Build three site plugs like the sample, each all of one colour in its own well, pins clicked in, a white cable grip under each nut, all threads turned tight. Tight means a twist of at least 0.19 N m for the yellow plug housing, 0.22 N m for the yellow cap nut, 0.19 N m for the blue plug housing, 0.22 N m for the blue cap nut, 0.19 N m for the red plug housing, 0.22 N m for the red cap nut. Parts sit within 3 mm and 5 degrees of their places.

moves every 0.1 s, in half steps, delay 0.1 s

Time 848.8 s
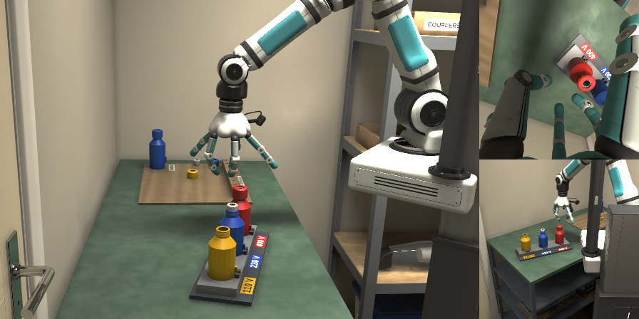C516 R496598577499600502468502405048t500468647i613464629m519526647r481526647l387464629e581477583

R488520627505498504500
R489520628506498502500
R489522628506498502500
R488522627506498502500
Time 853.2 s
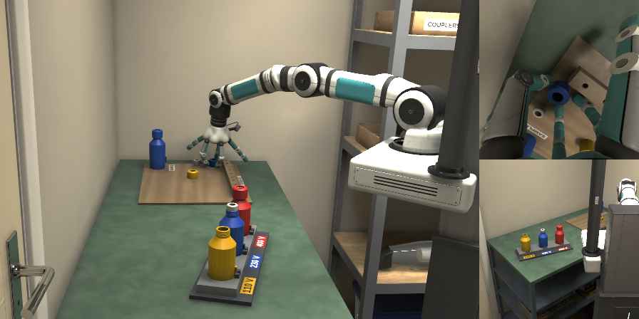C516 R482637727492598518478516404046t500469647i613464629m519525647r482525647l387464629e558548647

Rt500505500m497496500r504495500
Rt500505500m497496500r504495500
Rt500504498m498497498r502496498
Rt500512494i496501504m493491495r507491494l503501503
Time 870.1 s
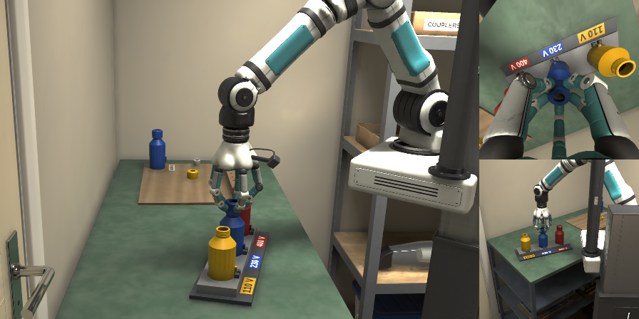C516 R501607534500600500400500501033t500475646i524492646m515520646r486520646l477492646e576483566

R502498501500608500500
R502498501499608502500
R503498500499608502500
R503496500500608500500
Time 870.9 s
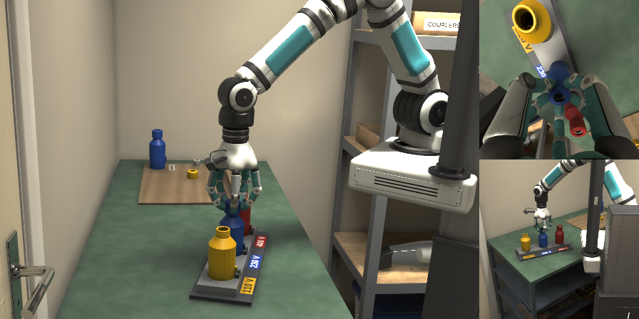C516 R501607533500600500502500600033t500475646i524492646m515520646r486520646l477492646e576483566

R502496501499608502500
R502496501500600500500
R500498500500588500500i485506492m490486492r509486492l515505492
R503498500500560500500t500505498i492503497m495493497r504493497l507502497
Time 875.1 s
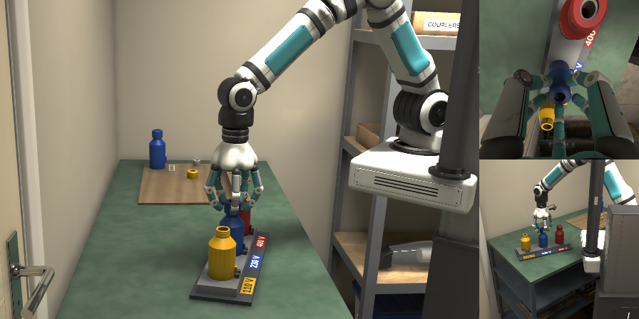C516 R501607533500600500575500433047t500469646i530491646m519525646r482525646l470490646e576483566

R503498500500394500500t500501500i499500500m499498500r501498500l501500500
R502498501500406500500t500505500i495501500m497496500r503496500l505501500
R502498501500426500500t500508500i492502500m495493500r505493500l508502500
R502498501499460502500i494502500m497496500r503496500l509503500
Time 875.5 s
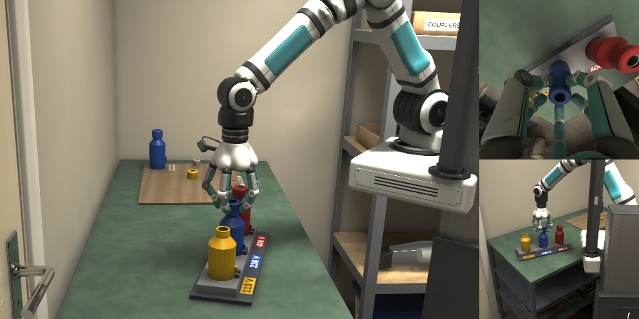C516 R501607533500600500600500502043t500470646i529491646m518524647r483524646l471491646e576483566

R503496500499486502500i496501500m499500500r503496500l504502500
Rt500501500i498501499m498497499r502498499l501501499
R502498501500510500500t500505497i491503496m493491495r506492495l507502496
R503498502500540500500t500510495i485505492m489485492r510487492l514504493
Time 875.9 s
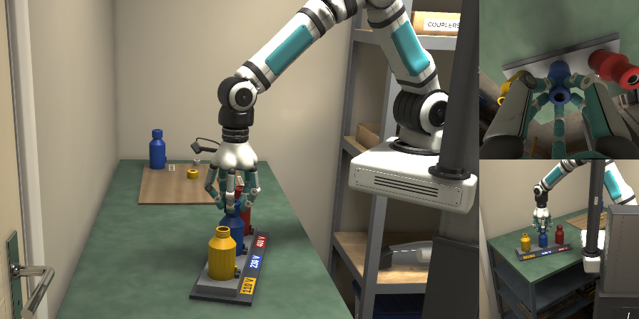C516 R501606533500600500598500521037t500474647i525492647m516522647r485521647l476492647e576483566

R503498502500570500500t500512494i482506491m489484491r511485491l517505492
R502498501500592500500i483506491l516505492
R502498501500604500500
R503496502500608500500
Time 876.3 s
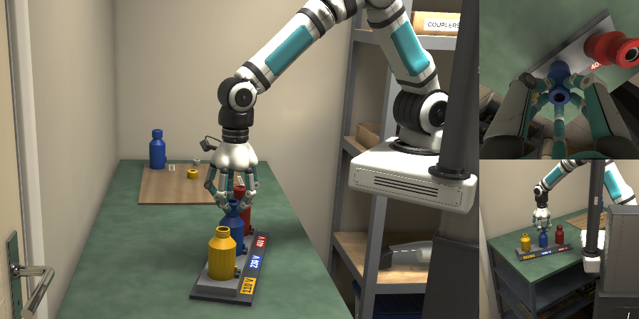C516 R501607534500600500597500476034t500475646i524492646m515520646r486520646l477492646e576483566

R504496501500610500500
R503498500500610500500
R503498500500610500500
R503496502500610500500
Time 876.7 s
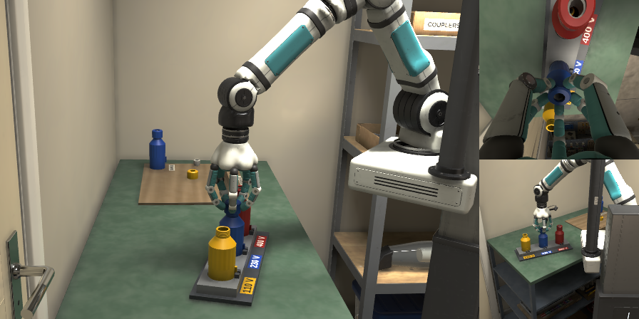C516 R501607534500600500551500414033t500475646i524492646m515520646r486520646l477492646e576483566

R504496501500610500500
R503496500500608500500
R503498500500606500500m488487492r510486492l516504492
R503498500500606500500
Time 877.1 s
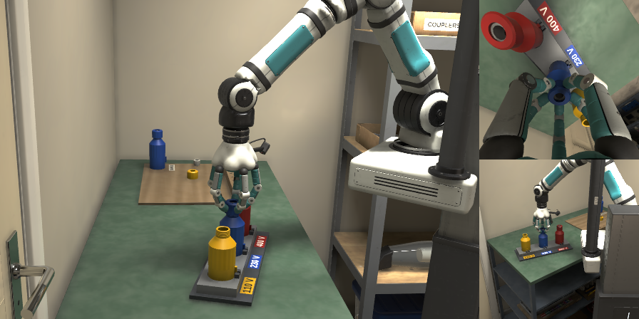C516 R501607534500600500474500404033t500475646i524492646m515520646r486520646l477492646e576483566

R504496501500606500500
R504496501500606500500
R503496500500604500500
R503498500500604500500
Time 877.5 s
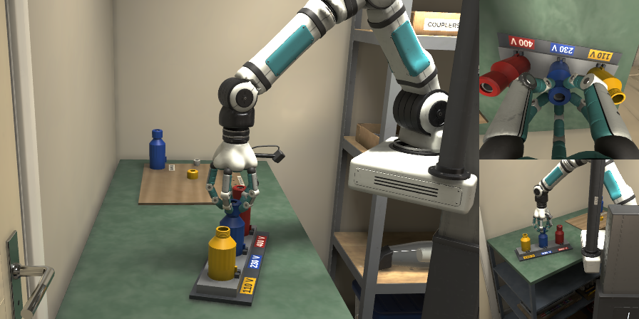C516 R501607534500600500414500449034t500475646i524492646m515520647r485520646l477492646e576483566

R502498501499606502500
R502496501499608502500
R503496500500610500500
R503496500500610500500
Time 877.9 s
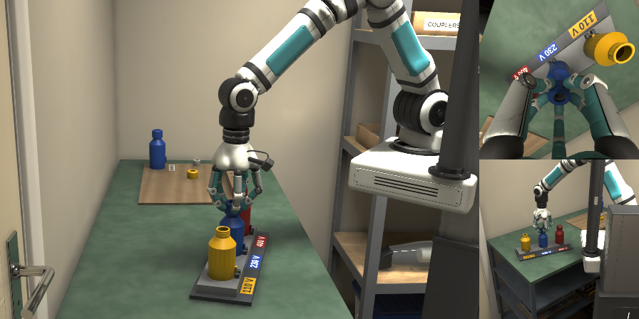C516 R501607533500600500403500524034t500475646i524492646m515520647r485520646l477492646e576483566

R502498501499610502500t500512494i484506492m489486491l516504492
R502498501499610502500
R502496501500610500500
R503496500500610500500
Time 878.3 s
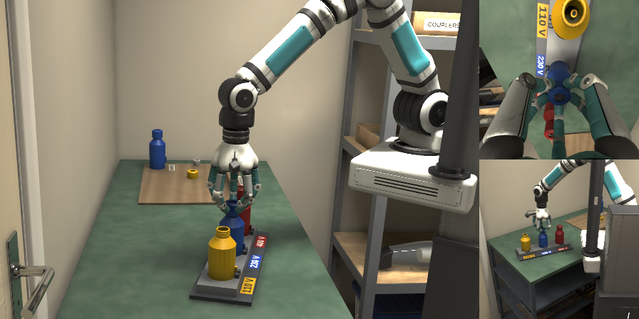C516 R501607533500600500450500587033t500475646i524492646m515520647r485520646l477492646e576483566

R503496500499610502500
R502496501499610502500
R502496501500610500500
R502498501500602500500
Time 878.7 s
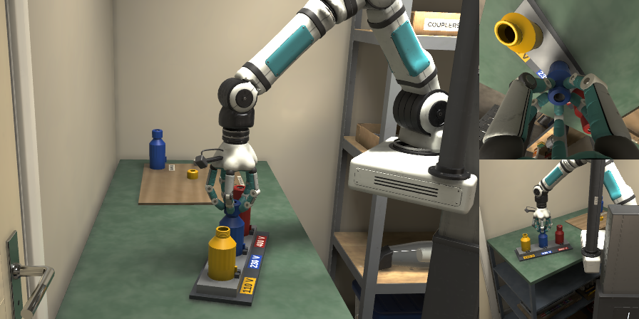C516 R501607533500600500528500596033t500475646i524492646m515520646r485520646l477492646e576483566

R502498501500590500500
R502496501499566502500
R502496501499532502500
hold
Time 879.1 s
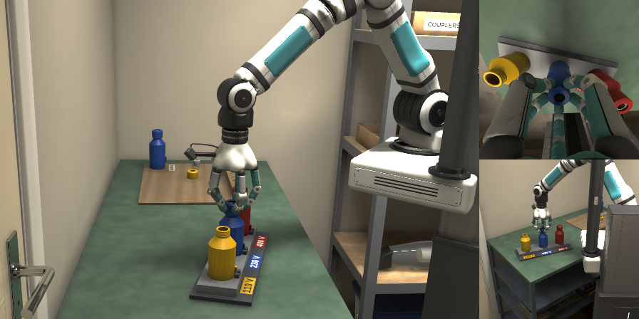C516 R501607533500600500580500560033t500475646i524492646m515520646r485520646l477492646e576483566

hold
R503496500500498500500t500509496i487504494m492489494r508490494l512503494
Rt500503499i496501498m497496498r503496498l504501498
R503498500500498500500t500499500i501500500m500501500r500501500l499500500
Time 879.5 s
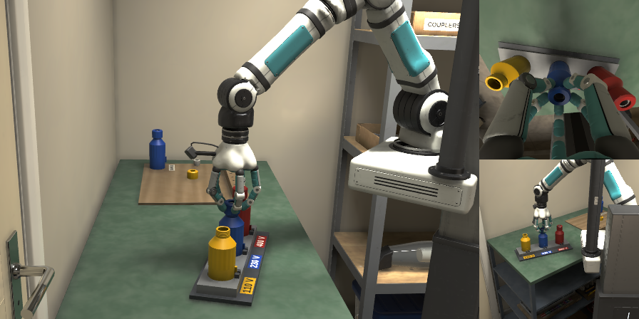C516 R501607533500600500582500557034t500475646i524492646m515520646r485520646l477492646e576483566

hold
Rt500499500m500501500r500501500
R502498501500494500500i501500500l499500500
R502498501500470500500t500497500i503499500m502502500r498502500l497499500
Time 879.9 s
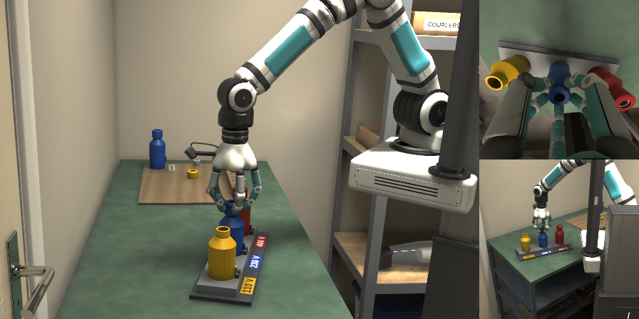C516 R501607533500600500581500558038t500473646i526492647m516522647r484521647l475492646e576483566

R503498502500440500500t500496499i504498499m503503499r497503499l496498499
R503498502500414500500t500497500l497499500
R502496501499398502500i501499500r498502500l498499500
R503498500499392502500m501501500r499502500l498500500
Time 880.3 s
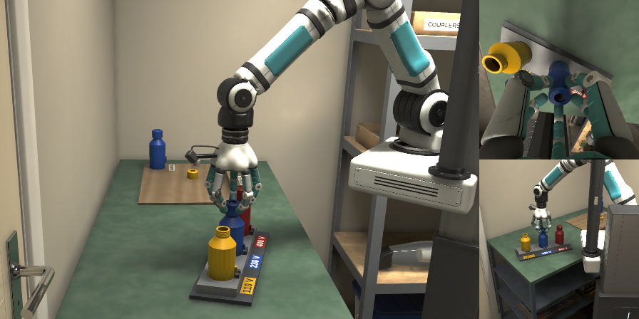C516 R501607533500600500553500585044t500470646i529491646m518524646r482524646l472490646e576483566

R504498501500390500500t500499500i500500501l498500500
R503498502500390500500r500501500
R502498501500390500500i501500500
R502498501500390500500
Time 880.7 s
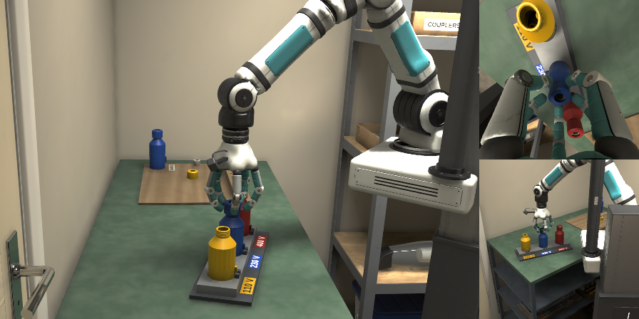C516 R501607533500600500476500597047t500469646i530490647m519525646r481525646l470490646e576483566

R502498501500390500500
R502498501500392500500
R502498501500392500500
R503498500500390500500
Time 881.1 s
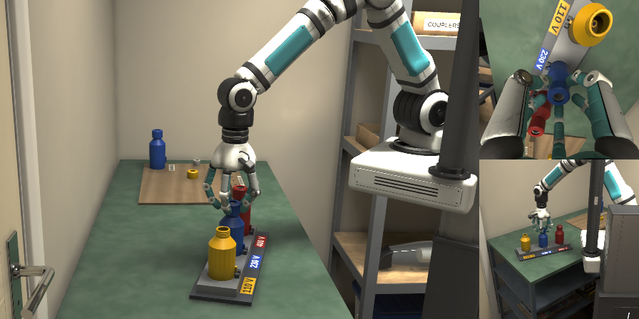C516 R501607533500600500414500550047t500469646i530490646m519525646r481525646l470490646e576483566

R503498500500390500500
R503498502500390500500
R503498502500390500500
R502498501500390500500
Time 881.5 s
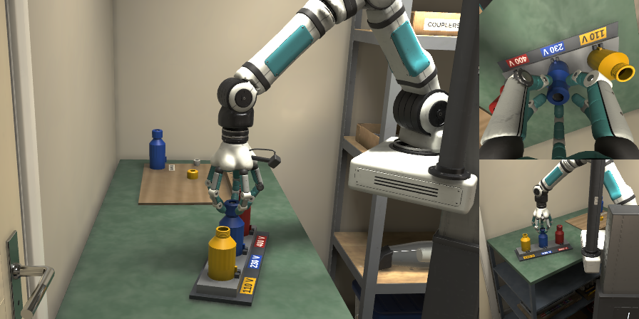C516 R501607533500600500404500472047t500469646i530490646m519525646r481525646l470490646e576483566

R503498500500390500500
R503498500500392500500
R502498501500392500500
R502498501500390500500
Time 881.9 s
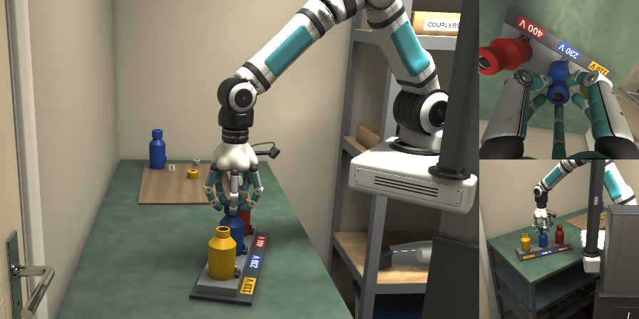C516 R501607533500600500453500412047t500469646i530490646m519525646r481525646l470490646e576483566

R503498502500390500500
R504498501500390500500
R502498501500390500500
R502498501500390500500
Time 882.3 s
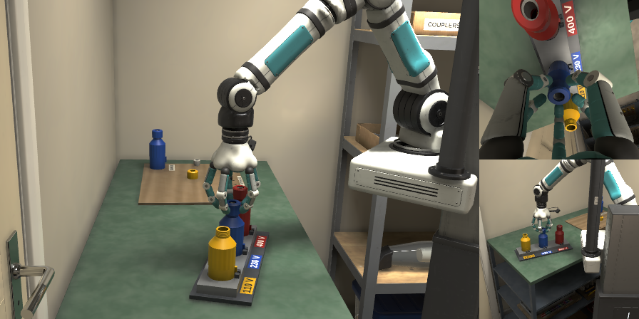C516 R501607533500600500531500405047t500469646i530490646m519525646r481525646l470490646e576483566

R502498501499392502500
R503498500499392502500
R503498500500390500500l499500500
R502498501500398500500t500503500i497501500m498498500r502498500l502501500
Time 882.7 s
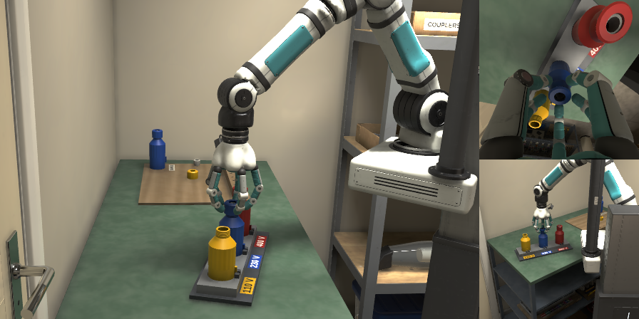C516 R501607533500600500590500456047t500469646i530490646m519525646r481525646l470490646e576483566

R503498502500410500500t500507500i493502500m496495500r504495500l506502500
R503498502500438500500t500510500i491503500m494493500r506493500l509503500
Rt500504500i495502500m497497500r502497500l504501500
R503498500500494500500t500499500i500500499m501500500r499500500l504501500
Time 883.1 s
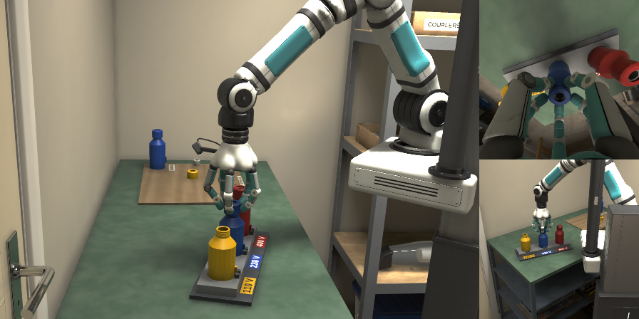C516 R501607534500600500598500518037t500474647i525492647m516522647r484522646l474492646e576483566

Rt500504498i494502498m497495498r503496498l504501498
Rt500510496i488504495m493489495r508490495l510504495
R502498501t500514494i482506491m489484491r511485492l516506492
Ri482505491r510486492l516505492
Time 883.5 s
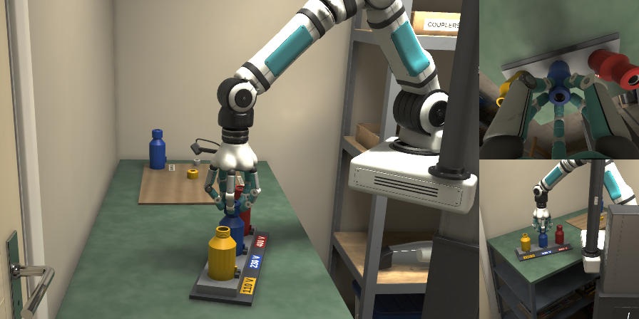C516 R501607533500600500598500521035t500475647i524492647m515521647r485521646l476492646e576483566

hold
hold
R502496501499520502500
R502496501499552502500
R503498502500580500500
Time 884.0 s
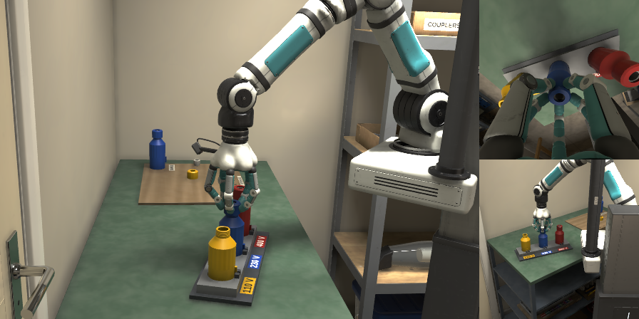C516 R500607533500600500599500510034t500476646i524492646m515520646r485520646l477493646e576483566

R503498502500598500500
R503498500500606500500
R503498500500610500500
R503498500500610500500
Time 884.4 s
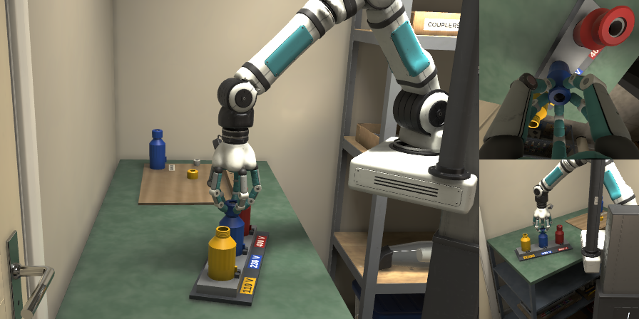C516 R501607534500600500582500442034t500476646i524492646m515520646r486520646l477493646e576483566

R503498502500610500500
R503498502500610500500
R504498501500610500500i483507491r509486492
R503496500500610500500
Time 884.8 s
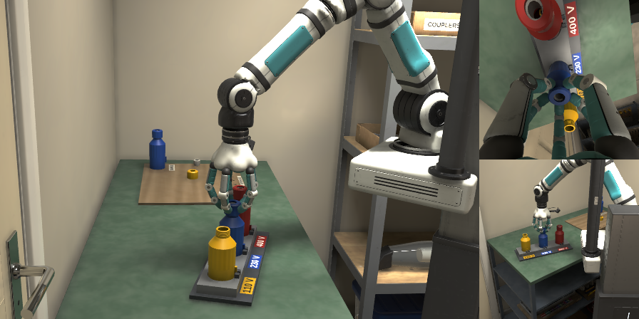C516 R501607534500600500515500401034t500476646i524492646m515520646r486520646l477493646e576483566

R503496500500608500500
R503498500500606500500
R504498501500606500500
R504498501500606500500
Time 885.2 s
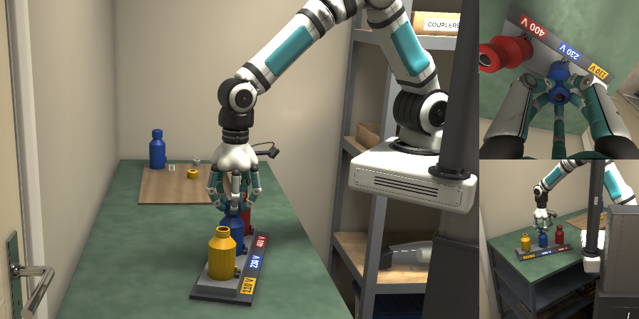C516 R501607534500600500441500420034t500476646i524492646m515521646r485520646l477493646e576483566

R503498500500604500500
R503498500500604500500
R503498500500606500500
R502498501500606500500
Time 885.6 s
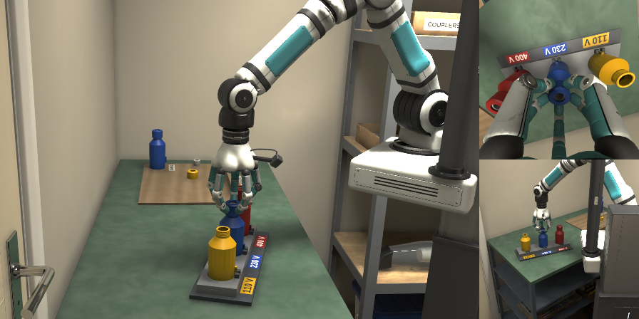C516 R501607533500600500401500483034t500476646i524492646m515521646r485520646l477493646e576483566

R502498501500608500500
R503496500499610502500
R503496500499610502500
R503498500500610500500
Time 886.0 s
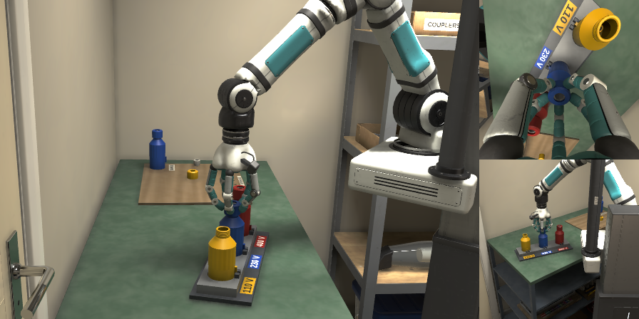C516 R501607533500600500419500559034t500476646i524492646m515521646r485520646l477493646e576483566

R502498501500610500500l516503492
R502496501500610500500
R502496501500610500500
R502498501500610500500
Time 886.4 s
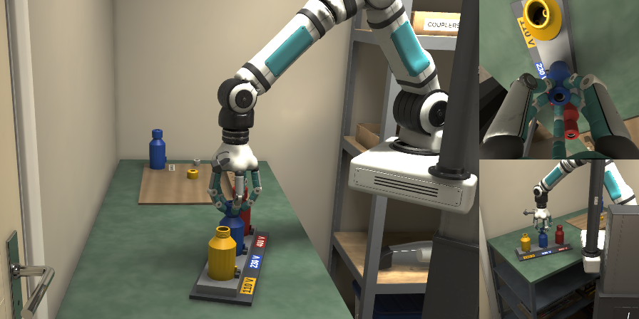C516 R501607533500600500486500599034t500476646i524492646m515521646r485520646l477492646e576483566

R502498501499610502500
R502496501499608502500
R503496500500598500500
R503496500500582500500t500510495i486505493m492488493r508489494l513504494
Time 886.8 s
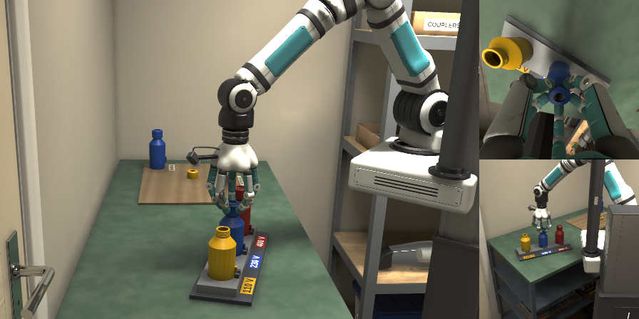C516 R501607533500600500561500580034t500476646i524492646m515521646r485520646l477492646e576483566

R502498501500550500500t500504498i495502498m497495498r503496498l505501498
R502496501t500499500i501500500m500501500r499500500l499500500
hold
Rt500499500m500501500r499500500
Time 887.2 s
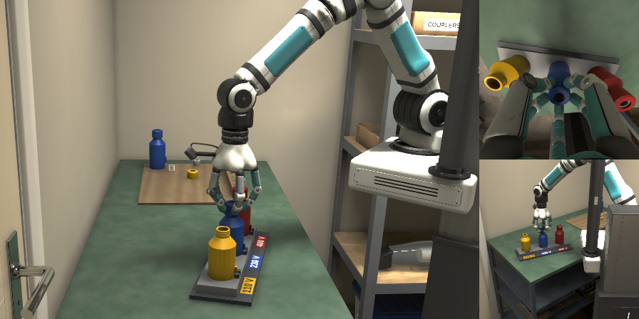C516 R501607533500600500582500558037t500474647i525492647m515522647r484521647l475492646e575483566

Ri500500499r500501500l500499500
Rt500498500i502499500m501502500r499502500l498499500
Rt500495500i505498500m503504500r497504500l495498500
hold
Ri503499500l497499500
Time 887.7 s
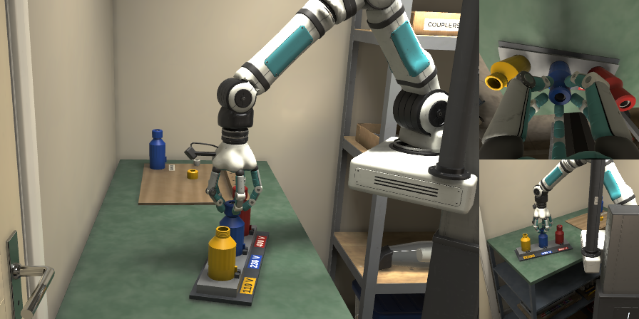C516 R501607533500600500581500558044t500470647i528491647m517525647r482524647l472491646e576483566

Rm501500500
R502500501500496500500
R503500502500472500500
R504498501500442500500
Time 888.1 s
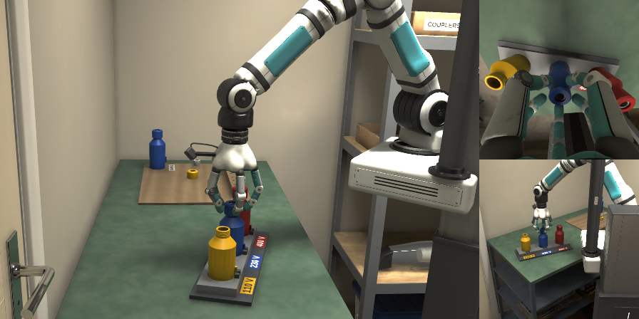C516 R500607533500600500579500561048t500469647i530490647m519526647r481526647l470490646e575483566

R504496501500416500500
R502498501499400502500
R502498501499392502500
R503498502500390500500
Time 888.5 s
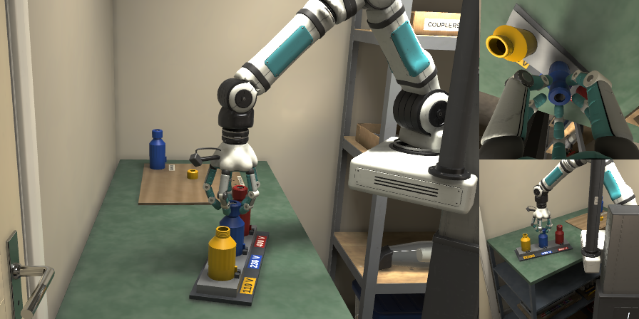C516 R501607533500600500528500596047t500469647i530490647m519526647r481526647l470490647e576483566

R504498501500390500500
R504498501500392500500
R502498501500392500500
R502498501500390500500
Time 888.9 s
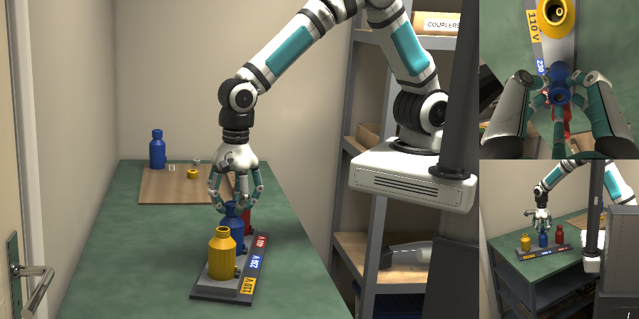C516 R501607533500600500450500587047t500469647i530490647m519526647r481526647l470490647e576483566

R502498501500390500500
R503498502500390500500
R503498502500390500500
R503498500500390500500
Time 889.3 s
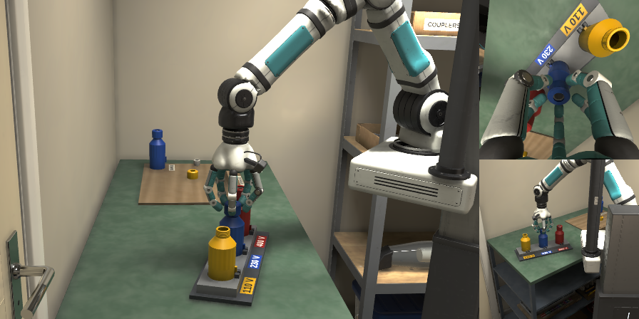C516 R501607534500600500403500524047t500469647i530490647m519526647r481526647l470490647e576483566

R503498500500396500500t500503500i497501500m498497500r502498500l502501500
R502498501500410500500t500506500i494502500m497495500r504495500l506502500
R502498501500432500500i495502500m497495500r504495500
R502498501500464500500t500506500i495502500m496495500r503495500
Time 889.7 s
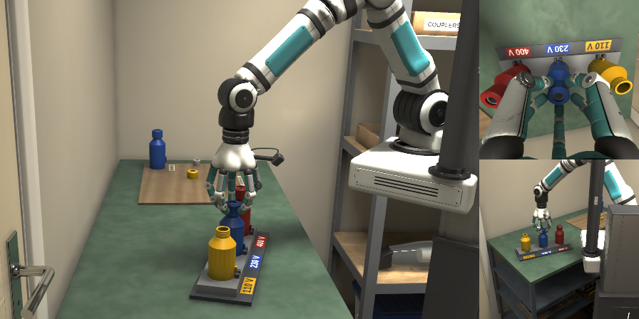C516 R501607534500600500411500455040t500472647i527491647m517523647r483523647l473491647e576483566

Rt500506500i495502500m496495500r503495500l505502500
Rt500504498i495502498m496496498r503495498l505502498
R503500500500510500500t500508495i490503494m493491494r507491494l511504494
R503500500500534500500t500510494i486504492m491487491r510487491l515505492
